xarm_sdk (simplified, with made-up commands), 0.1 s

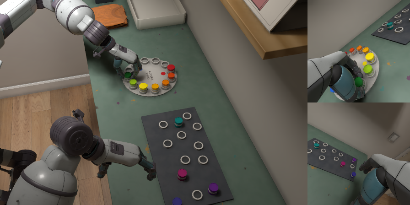R 680 -306 227, 0 0 -100, 100 0 0, 119, tips 21 -14 152, 30 130 154, 6 130 155. L 680 311 42, 0 0 -100, -100 0 0, 27, tips 21 -33 153, 34 -80 154, 9 -81 154. Base. Camera 732 -805 1088, 4 67 -74, 100 -6 0
right.set_servo_cartesian([680.5, -306.2, 226.7, 180.0, 0.0, 90.0])
right.set_gripper_position(850)
right.move_thumb(21.3, -13.6, 151.9)
right.move_index(29.9, 129.6, 153.6)
right.move_middle(5.7, 130.3, 154.5)
left.set_servo_cartesian([679.9, 310.9, 41.6, -179.8, -0.1, -89.9])
left.set_gripper_position(192)
left.move_thumb(21.2, -33.5, 153.1)
left.move_index(33.8, -80.4, 154.5)
left.move_middle(9.0, -81.1, 154.0)
base.move(0.0, 0.0, 0.0)

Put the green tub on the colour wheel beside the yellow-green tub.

left.set_servo_cartesian([679.9, 310.9, 41.4, -179.8, -0.1, -89.9])
left.set_gripper_position(246)
left.move_thumb(21.2, -28.5, 153.1)
left.move_index(33.8, -86.4, 154.5)
left.move_middle(9.0, -87.1, 154.0)
base.move(-0.1, 0.1, 0.0)
